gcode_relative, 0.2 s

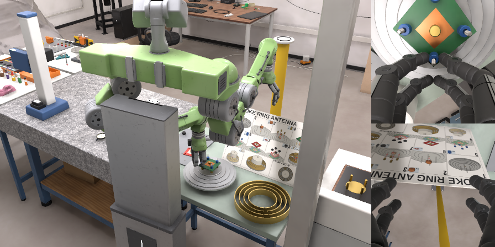R 590 -214 344, 0 0 -100, 0 100 0, 100, tips 18 -58 146, 18 58 147, -18 58 147, -18 -58 147. L 288 -18 105, 0 0 -100, -78 -62 0, 11, tips 18 14 147, 18 -13 148, -18 -7 146, -18 8 146. Base. Camera -971 -641 1139, 76 41 -50, 47 -88 -2

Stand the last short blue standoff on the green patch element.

T1 G91 G1 X0.0 Y0.0 Z0.0 A0.0 B0.0 C0.0 S100.4
T2 G91 G1 X0.0 Y0.0 Z0.0 A0.0 B0.0 C0.0 S15.3
T2 M100 (thumb) 0.0 2.1 0.0
T2 M100 (index) 0.0 -2.2 0.1
T2 M100 (middle) 0.0 -3.3 0.1
T2 M100 (ring) 0.0 3.3 0.1
